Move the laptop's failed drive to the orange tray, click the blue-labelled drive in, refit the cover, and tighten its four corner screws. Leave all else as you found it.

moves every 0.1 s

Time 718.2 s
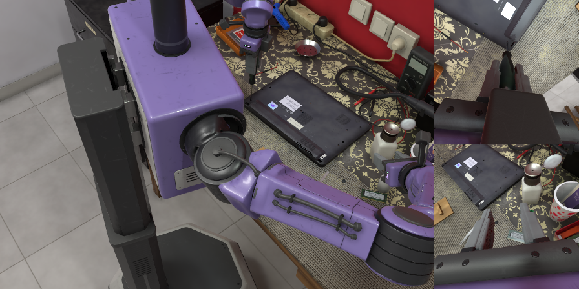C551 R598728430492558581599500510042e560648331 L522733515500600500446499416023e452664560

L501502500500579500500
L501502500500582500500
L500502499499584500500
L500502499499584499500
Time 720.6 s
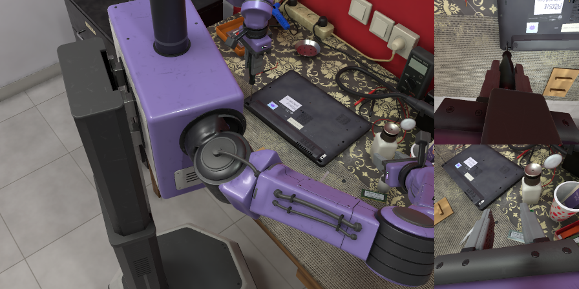C551 R598728430492558581599500510042e560648331 L522734515500600500539500408023e453660560

L500502500500536500500
L500502500
hold
hold
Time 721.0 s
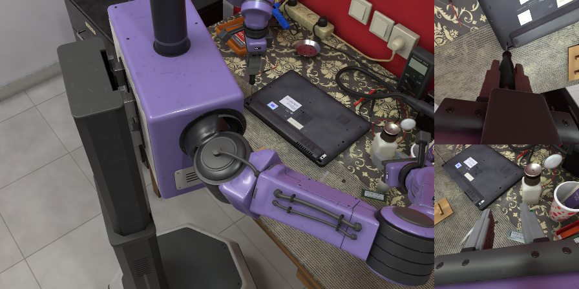C551 R598728430492558581599500510042e560648331 L522734515500600500509500400023e454660560

hold
L500499501499500500500
L500497500499496500500
L500496500499475500500e496503499
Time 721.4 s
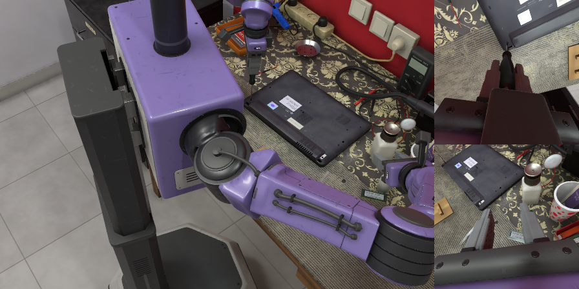C551 R598728430492558581599500510042e560648331 L522733515500600500509500400023e453660560

L500497500500451500500e498503499
L499498499500431500500
L499499499500421500500
L500500499500418500500
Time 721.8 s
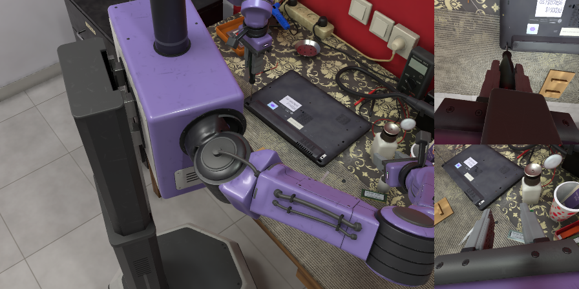C551 R598728430492558581599500510042e560648331 L522733515500600500554500416023e453661560

L501500500500417500500
L501500500500416501500
L500500500500416500500
L500500499500416500500
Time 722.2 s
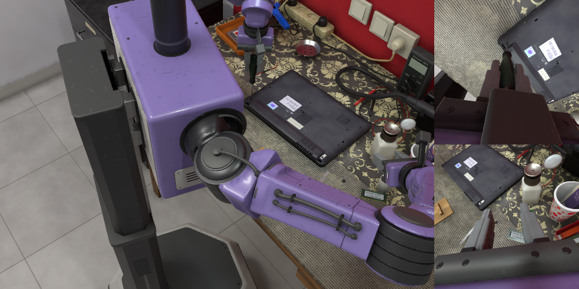C551 R598728430492558581599500510042e560648331 L522733515500600500599500489023e453661560

L500500499500416500500e498504499
L500499499500416500500
L501499500500415500500
L501499500500415500500
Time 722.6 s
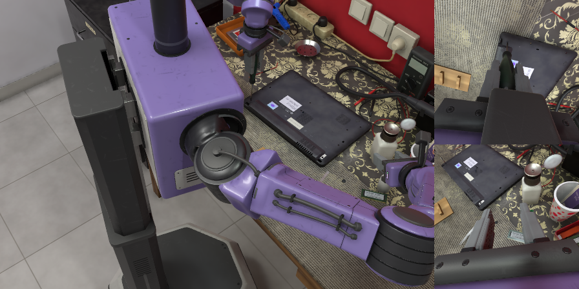C551 R598728430492558581599500510042e560648331 L522733514500600499571501571023e453662560

L501500501500416500500
L500500500500416500500
L500500501500416501500
L500500500500416501500
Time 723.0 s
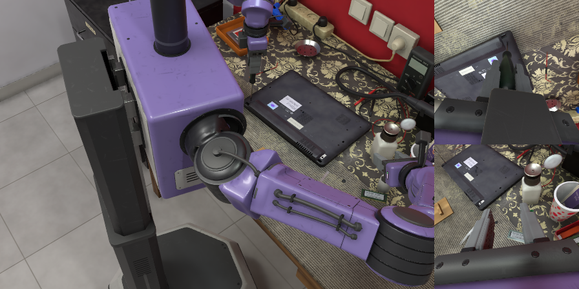C551 R598728430492558581599500510042e560648331 L522733515500600499478501598023e453662560

L500500501500416501500
L500500500500416500500e497504499
L500500501500415500500
L499500500500415500500
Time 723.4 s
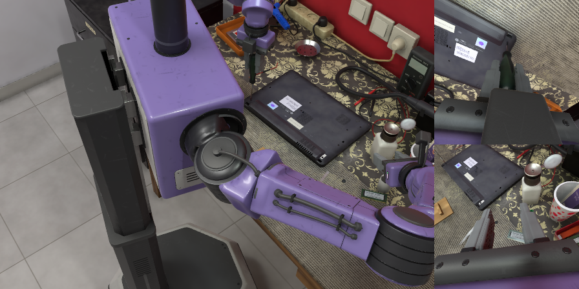C551 R598728430492558581599500510042e560648331 L522733515500600499416500554023e452663560

L499500501500416501500
L499499500500416501500
L500500500500416501500
L499500500500416501500
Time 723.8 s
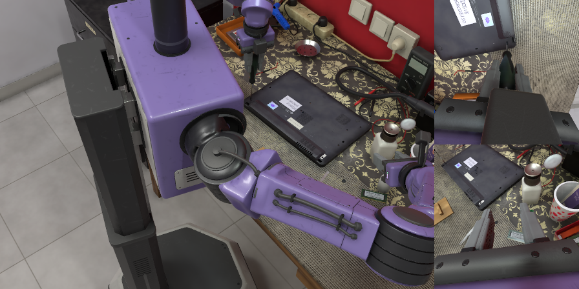C551 R598728430492558581599500510042e560648331 L522733515500600499410500457023e452663560

L499500500500420500500
L499500500500440500500
hold
hold
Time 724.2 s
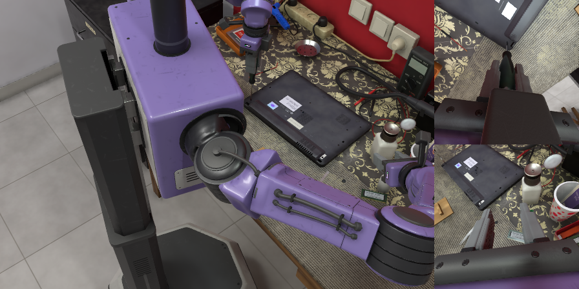C551 R598728430492558581599500510042e560648331 L522733515500600499459500409023e452663560

hold
L500499500500498500500
hold
hold
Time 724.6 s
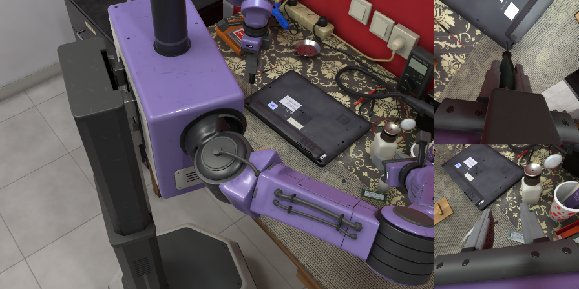C551 R598728430492558581599500510042e560648331 L522733515500600499463499407023e452663560

L500502500
L500504500500504500500
L500505500500525500500
L501503500500549500500
